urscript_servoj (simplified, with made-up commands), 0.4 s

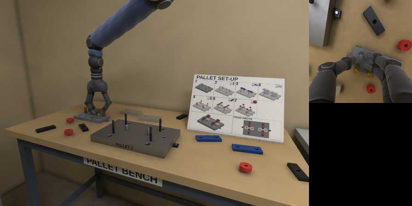R joints 89 29 -114 94 -66 -2 66, 769 -140 922, -1 0 -100, 3 100 0, 22, tips 0 -23 176, 15 22 178, -15 21 178. Torso joints 881. Base. Camera -187 -543 1239, 96 10 -26, 10 -99 1
servoj([1.5488, 0.5055, -1.9850, 1.6394, -1.1507, -0.0434, 1.1538])
rq_move(219)
set_thumb([0.000, -0.023, 0.176])
set_index([0.015, 0.022, 0.178])
set_middle([-0.015, 0.021, 0.178])
set_torso([0.881])
set_base([0.000, 0.000, 0.0000])

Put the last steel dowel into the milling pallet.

servoj([1.5405, 0.5002, -2.0013, 1.6308, -1.1286, -0.0511, 1.1507])
rq_move(241)
set_thumb([0.000, -0.016, 0.176])
set_index([0.015, 0.014, 0.178])
set_middle([-0.015, 0.015, 0.178])
set_torso([0.882])
